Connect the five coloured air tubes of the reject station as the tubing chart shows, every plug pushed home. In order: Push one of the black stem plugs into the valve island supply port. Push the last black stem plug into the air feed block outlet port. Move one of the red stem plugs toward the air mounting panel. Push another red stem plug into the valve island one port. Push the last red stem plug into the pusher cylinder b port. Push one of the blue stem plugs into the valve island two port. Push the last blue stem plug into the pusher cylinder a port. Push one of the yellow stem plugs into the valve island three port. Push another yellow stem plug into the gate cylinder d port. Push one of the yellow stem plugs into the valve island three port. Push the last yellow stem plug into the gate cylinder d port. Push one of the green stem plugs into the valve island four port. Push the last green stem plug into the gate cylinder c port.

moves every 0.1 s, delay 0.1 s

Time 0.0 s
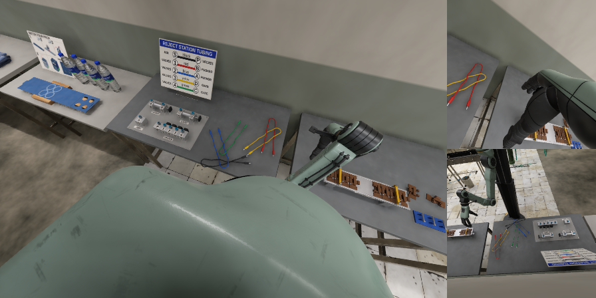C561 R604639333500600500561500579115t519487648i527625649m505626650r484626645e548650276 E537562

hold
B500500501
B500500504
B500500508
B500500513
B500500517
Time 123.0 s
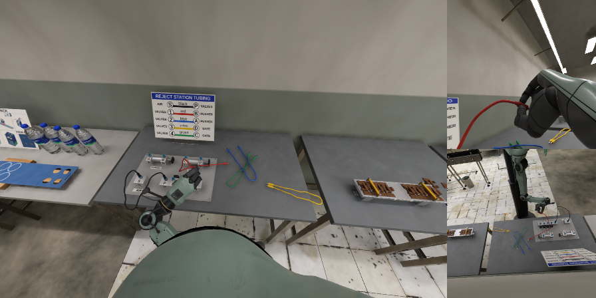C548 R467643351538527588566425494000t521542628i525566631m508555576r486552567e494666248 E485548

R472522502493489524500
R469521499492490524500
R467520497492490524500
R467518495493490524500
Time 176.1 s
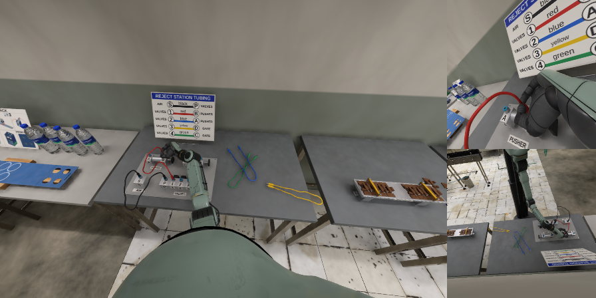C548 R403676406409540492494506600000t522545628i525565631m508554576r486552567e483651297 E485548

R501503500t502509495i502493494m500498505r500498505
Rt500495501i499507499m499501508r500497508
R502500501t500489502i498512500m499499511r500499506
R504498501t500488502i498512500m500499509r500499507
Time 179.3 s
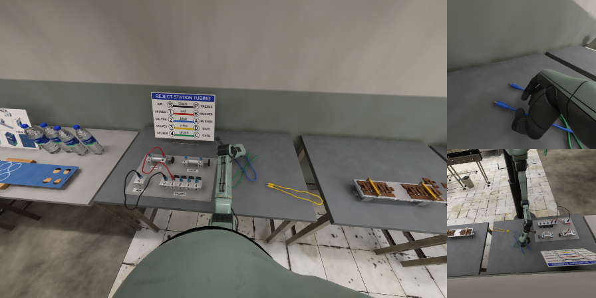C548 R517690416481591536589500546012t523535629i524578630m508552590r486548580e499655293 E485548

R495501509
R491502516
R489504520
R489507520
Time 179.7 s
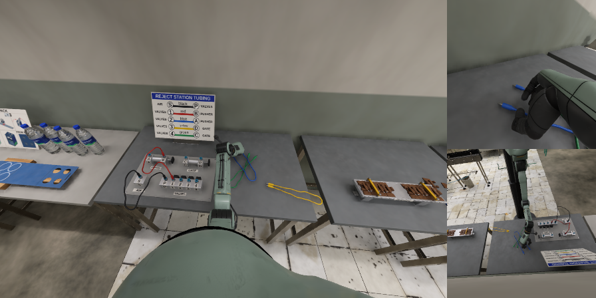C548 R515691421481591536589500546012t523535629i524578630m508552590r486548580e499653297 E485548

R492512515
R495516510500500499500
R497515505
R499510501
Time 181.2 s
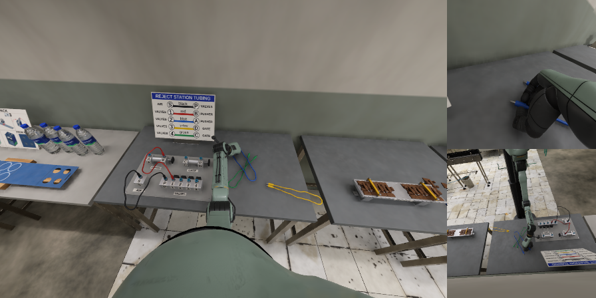C548 R512699427482592536589499546005t522539628i524573630m508552590r486548580e497649303 E485548

Ri500496500
Rt500503500i500496500
Rt500501499i500498499r500500499
Rt501510495i502490494m500500497r500501497
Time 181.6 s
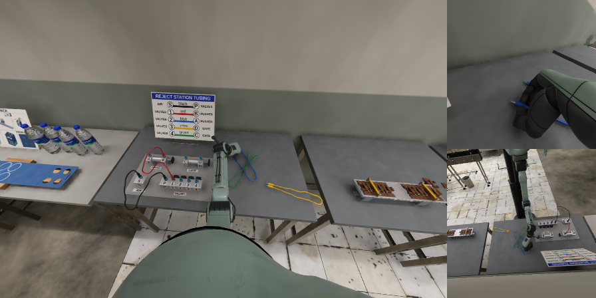C548 R512699427482592536589499546001t523540628i524568631m508552590r486548580e497649303 E485548

Rt502518490i504483488m500499496r500500496
Ri504484490r500500496
Rt502515494i503486493m500500496r500500497
Rt501510496i502490495m500500496r500500497
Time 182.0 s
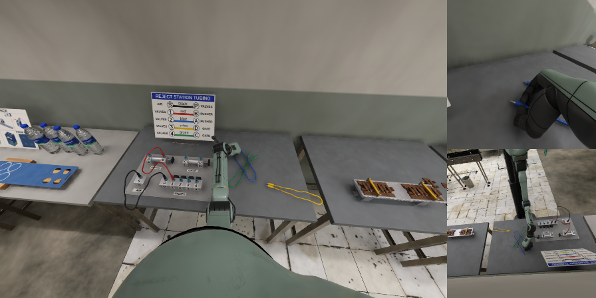C548 R512699427482592536589499546000t523542627i525567629m508551586r486548576e497649303 E485548

Ri502490495m500500496r500501497
Rm500500496r500501497
Rm500500496r500501497
R500495500
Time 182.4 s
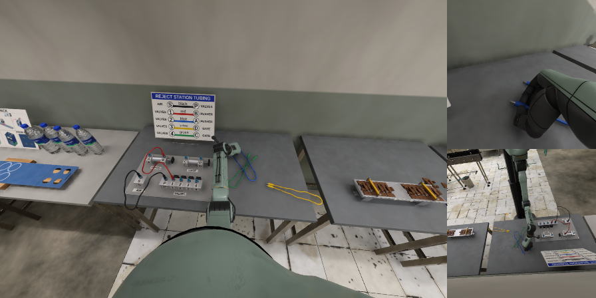C548 R512699427482592536589499546000t523542628i525567630m508552581r486549572e497649303 E485548

R500489500500499501500m500501497r500501497
R500482500501496502500
R500478498502493504500
R500477496505487507500m500502498r500501498
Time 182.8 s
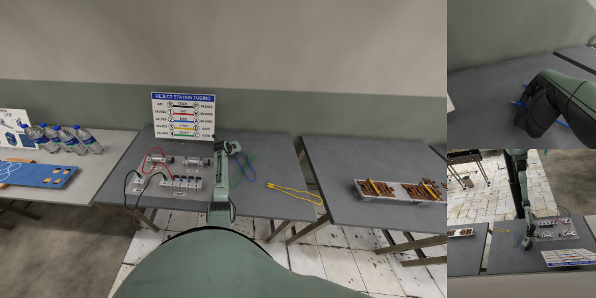C548 R512694427480591536587500549000t523542628i525567630m508553577r486550569e498649302 E485548

R501479495509482508500t501512494i502488493
R503477492513480508500t502515493i503486492m500501499r500501499
R505471490516481507500t502517491i504484490
R508465488519484505500t502520489i504481488
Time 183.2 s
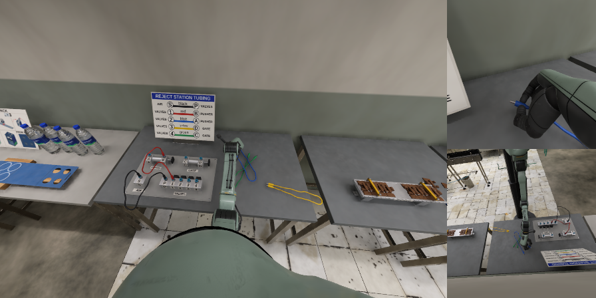C548 R511684425461583540573501569000t523542628i525567630m508554575r486551567e503654295 E485548

R511460485522486503500t503522487i505479486
R512458480523487501500
R511458475522488500500
R509459470521489499500
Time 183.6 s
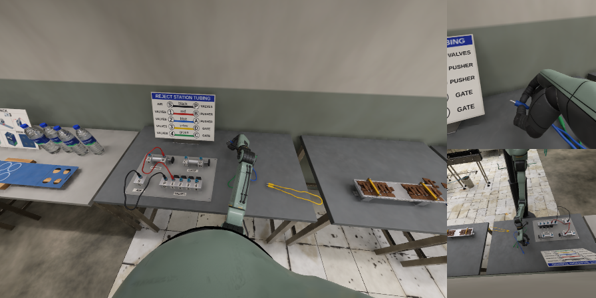C548 R515666419448567553556480580000t523542628i525566630m508554576r486552567e507659283 E485548

R503460463521488497500
R496461457521487494500
R489465453520485492500
R483469452518483491500
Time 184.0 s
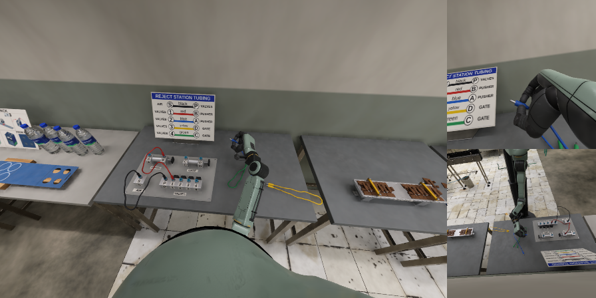C548 R515647403442553562539451578000t523543628i525567630m508554576r486552567e507663269 E485548

R478473452518483491500
R475477452518482490500
R472481451517482489500
R471483450518482489500
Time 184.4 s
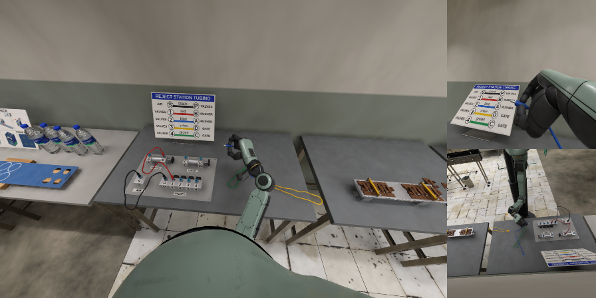C548 R506635381435546561511427567000t523543628i525567630m508554576r486552567e504665259 E485548

R471485450519482489500
R471487451519482488500
R473489452519482488500
R474491453520483489500
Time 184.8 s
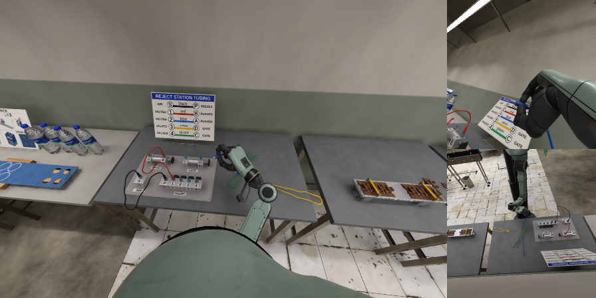C548 R494628362430543557485413547000t523543628i525567630m508554576r486552567e500666251 E485548

R475494456522484490500
R476496458522485491500
R477498462523485492500
R477502466523486492500
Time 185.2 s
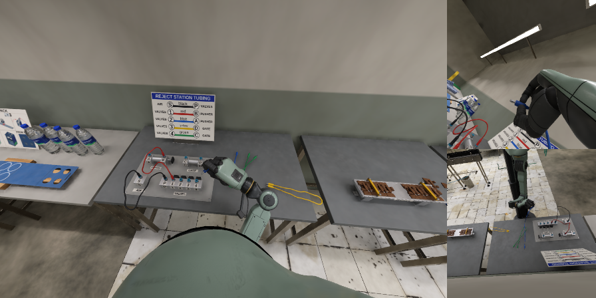C548 R481624339424537553460408506000t523543628i525567630m508554576r486552567e497666246 E485548

R474509475522486492500
R469516485521486493500
R465526502517488493500
R462535518512491492500
